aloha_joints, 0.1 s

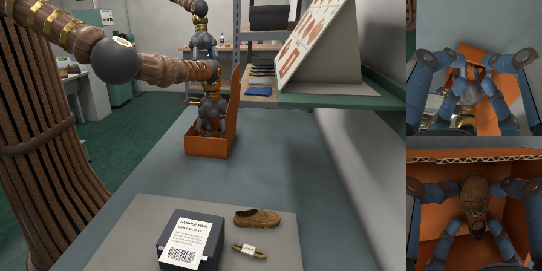R joints 16 61 -96 79 65 -68 30, 661 108 29, 2 19 -98, 79 60 13, 71, tips 0 -45 179, 45 0 179, 0 45 179, -45 0 178. L joints 71 95 -109 117 95 -55 -76, 598 323 249, 10 -29 -95, 47 86 -21, 40, tips 0 30 179, 30 0 179, 0 -30 179, -30 0 179. Torso joints 472. Base. Camera 757 -877 500, -13 89 -44, 99 13 -4
[1.245, 1.664, -1.895, 2.040, 1.665, -0.957, -1.325, 0.20, 0.000, 0.030, 0.179, 0.030, 0.000, 0.179, 0.000, -0.030, 0.179, -0.030, 0.000, 0.179, 0.273, 1.059, -1.683, 1.383, 1.128, -1.195, 0.516, 0.36, 0.000, -0.045, 0.179, 0.045, 0.000, 0.179, 0.000, 0.045, 0.179, -0.045, 0.000, 0.178, 0.472, 0.000, 0.000, 0.000]

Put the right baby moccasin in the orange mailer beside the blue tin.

[1.245, 1.664, -1.896, 2.041, 1.664, -0.957, -1.324, 0.21, 0.000, 0.030, 0.179, 0.030, 0.000, 0.179, 0.000, -0.030, 0.179, -0.030, 0.000, 0.179, 0.295, 1.078, -1.669, 1.435, 1.135, -1.232, 0.533, 0.36, 0.000, -0.045, 0.179, 0.045, 0.000, 0.179, 0.000, 0.045, 0.179, -0.045, 0.000, 0.178, 0.472, 0.000, 0.000, 0.000]
